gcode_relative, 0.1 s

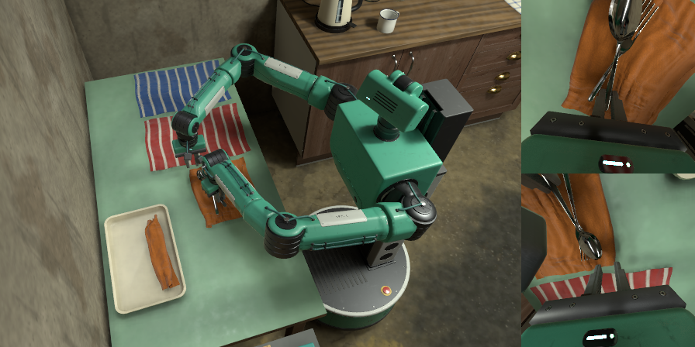R 632 -283 872, 0 2 -100, 100 -2 0, 23. L 568 -129 837, -1 -1 -100, -95 -31 1, 11. Base. Camera 721 729 2139, -20 -56 -80, -95 31 2

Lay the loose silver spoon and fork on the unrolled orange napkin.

T2 G91 G1 X2.7 Y0.2 Z0.0 A0.1 B0.0 C-3.4 S5.8
